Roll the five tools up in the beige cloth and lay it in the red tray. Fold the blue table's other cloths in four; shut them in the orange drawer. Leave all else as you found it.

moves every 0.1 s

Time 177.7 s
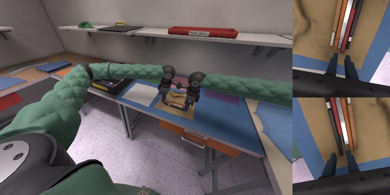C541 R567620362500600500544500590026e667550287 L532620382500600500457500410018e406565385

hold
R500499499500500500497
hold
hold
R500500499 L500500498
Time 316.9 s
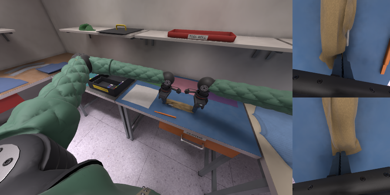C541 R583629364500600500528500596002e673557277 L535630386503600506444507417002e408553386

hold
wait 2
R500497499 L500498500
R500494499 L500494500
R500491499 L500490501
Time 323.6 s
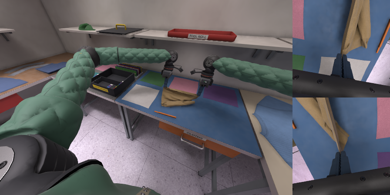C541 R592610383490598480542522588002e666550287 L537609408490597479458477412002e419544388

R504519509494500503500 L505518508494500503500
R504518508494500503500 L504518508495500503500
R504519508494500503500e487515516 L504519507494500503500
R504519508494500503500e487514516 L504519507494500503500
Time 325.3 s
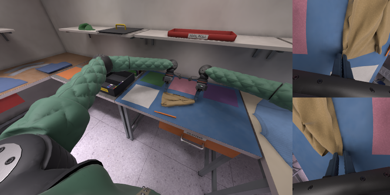C541 R595627390482591462539542582014e658561296 L541627415482591462461458418002e434556390

R499496496500500500504
R500492499
R501488501500500501508
R500486498503500502500
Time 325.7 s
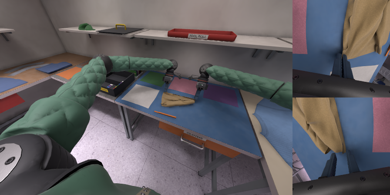C541 R595624390481591463539542582026e658560296 L541627415482591462461458418002e434556390

R500487493507501502508
R498490488511502503500
R497494483513502505509
R496497482513501505500
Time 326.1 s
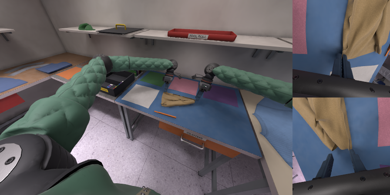C541 R594621385476594478539530587043e666560287 L541627415482591462461458418002e434556391

R495497481513501505509
R495497482513502505500
R495496482513502506508
R495495482513502506500e516509470
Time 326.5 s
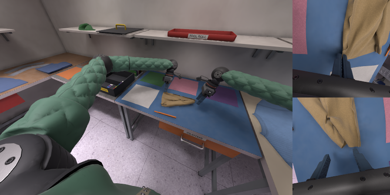C541 R592620378468595497539516591060e674563273 L541627416482591462461458418002e434556391

R495496482513502505507e515508470
R496495483512501504500e512508474
R496496484511501504503e510510476
R497497488509501503500e507508482
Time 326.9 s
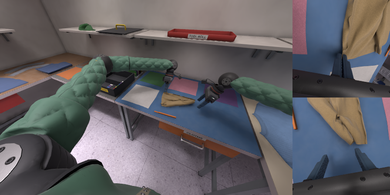C541 R591619371463592514541503591070e681565260 L541627416482591462461458418002e434556391

R497498492505501502500
R498498496503500502500
R499498499501500501500
hold
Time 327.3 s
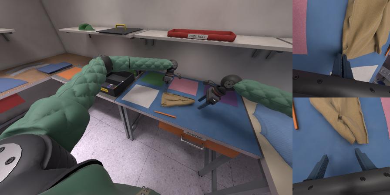C541 R590619370461590518541500591070e683566256 L541627416482591462461458418002e434556391

hold
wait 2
R498498499
hold
R498498500
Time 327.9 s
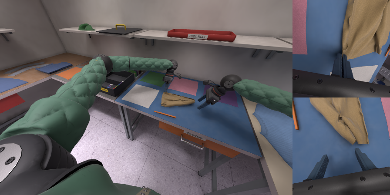C541 R590619370461591518541500591070e682566256 L541627416482591462461458418002e434556391

hold
hold
hold
R500498501500500499500 L499498498500500500510
R501499503499500498497 L498498497500500500512
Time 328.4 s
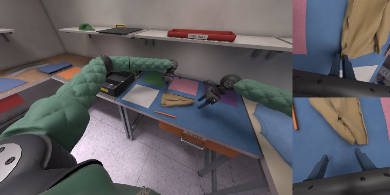C541 R590619371462591517541500591070e682566256 L541627415482591462461458418014e434556391

R501499506499500497500 L498497497
R502499508498500496500 L498496497500500500504
R503498508498500496496 L499491499
R503499508498500496496 L499487501500499499507
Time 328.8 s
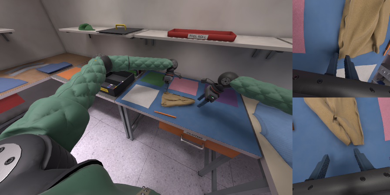C541 R591619374467593515541500591063e681565260 L541624415482591462461458418025e433555391

R502499508499500496500 L497486497502498497500
R502499508499500496500 L494489490503496494508
R502498508498500496500 L490493483505494491500
R502498508498500496496 L487496479505493490507e464502494
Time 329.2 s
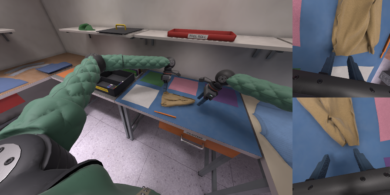C541 R593619378472595512541500591059e679563265 L538621410493594466463466414040e424554390

R503499508499500496500 L486497476505492489500
R503499508499500496500e492495516 L487497476505492489507
R503499508498500496500e491496517 L488498477505493489500
R503498509498500496496e491497517 L487498476505493489508
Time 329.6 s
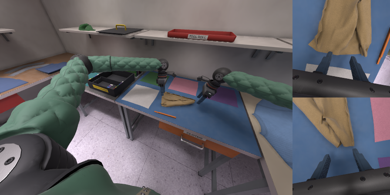C541 R594620382477597510541500591055e677561270 L533621401511596474468479408055e406555385

R503500508498500496500 L487498476506492489500
R503499508499500496500 L488497477506493489507
R503498508499500496500 L488496477505493489500
R504498507499500496496 L487497478505493489506
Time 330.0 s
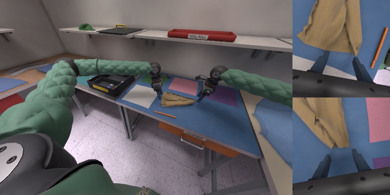C541 R596619385483598508541500591051e675559274 L528620391529594484476491403068e390557379

R503499507498500496500 L488497479505493490500
R503499506498500497500 L490496481504494491500
R502499504499500498500 L493497485503496493500
R503499502500500498500 L495498490502497496500
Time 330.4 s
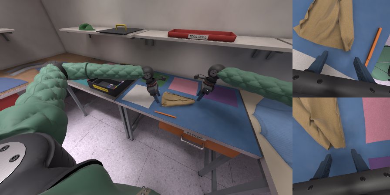C541 R597619388487599506541500591051e673558278 L524619384541591493483499401068e377559372

R501499501 L498498494
L500498497500500499503
hold
L500498499500500500500
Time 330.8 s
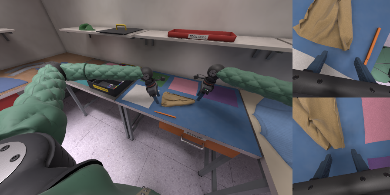C541 R597619389487599506541500591051e672558279 L523619384542590493484500401071e375559371

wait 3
L501499499
R501498499
R502499498 L501499499
R502499498 L501499499
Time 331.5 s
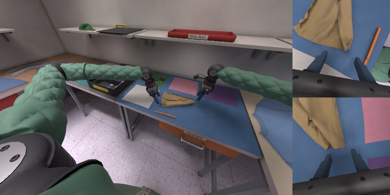C541 R597619388487599506541500591051e672558278 L523619384542590493484500401071e376559371

hold
hold
R500499500499501500496 L502499498500499502495
R499501501498501499491 L503500498500497505488
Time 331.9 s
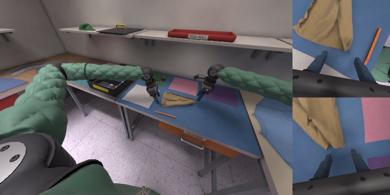C541 R598620389488599505542501591050e672558279 L524620384540591493485499401070e376559372

R497502502498501498500 L504500497501496508500e521494512
R496503503497502497495 L505500496501495510492e525493514
R497503503497502497500 L505500495501495511500e525494514
R497504503496502497495 L505501496501495511493e527494514
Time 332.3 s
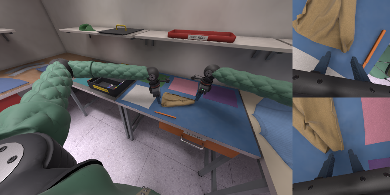C541 R596623390492600501544503590032e669559283 L526622382527596497492499400046e384558376

R496503503496502497500 L505500496501495510500
R496505502497502497494 L505501496500495510493
R497503503497502497500 L505499496500494511500
R497504502497502497500 L505500495501494511493
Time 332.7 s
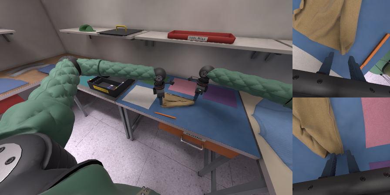C541 R594626392496600495546506588026e666558288 L528623381513599499501498400032e394555381

R498507501 L505500496501495510500
R498509501499500499500 L505501496501496510496
R498510500 L506507496500497507500
R499509499 L506514498500498504500e518505507
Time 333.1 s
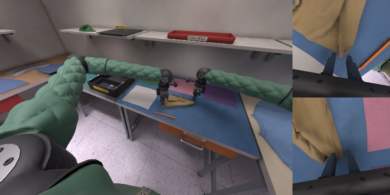C541 R593630393497600494547507588026e663560290 L530626380501600499506499400027e403553384

R499507499 L505515498e514506504
R500504499 L503510499
R500500499 L501504499
hold
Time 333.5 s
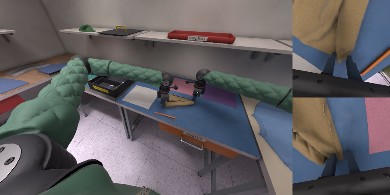C541 R593632393497600494547506588026e663561291 L531630380500600500507500400027e406555385

R500500499500500501497 L501498499500500500497
R500500499500500501497 L501498499500500500496
L501498499500500500508
hold
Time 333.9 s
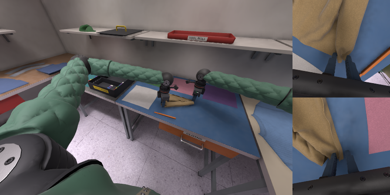C541 R593632393497600494547507588023e664561290 L531630380500600500507500400023e406555385

hold
L500499499
hold
L499498499
L499498499
hold
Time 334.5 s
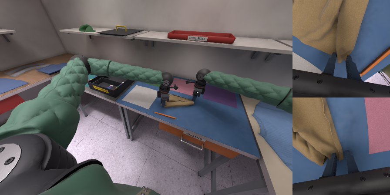C541 R593632393497600494547507588023e664561290 L531630380500600500507500400025e406555385

hold
R500500498500500500496 L500499499500500500494
R499500497500500500491 L500499499500500500490
hold
R499500496499500500486 L501498499501500500494
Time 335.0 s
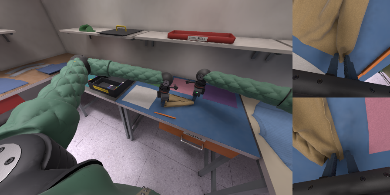C541 R593632392497600494547506588018e664561290 L530630380500600499507499400009e406555385

R499500496
R499500496500500500497 L500498498500500500497
R499500496
L500499499
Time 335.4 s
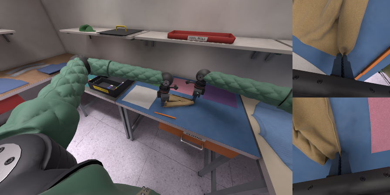C541 R593632391497600494547507588003e664561290 L531630380500600500507500400003e406555385

R499500497500500500495
hold
R499500498
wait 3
R500499499 L500495498
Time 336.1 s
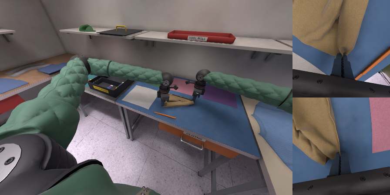C541 R592632391497600494547506588002e664561290 L531630380500600500507500400003e406555385

R500498499 L500492496
R499496499 L500488494
R500495499 L501486493
R500494499 L501486494
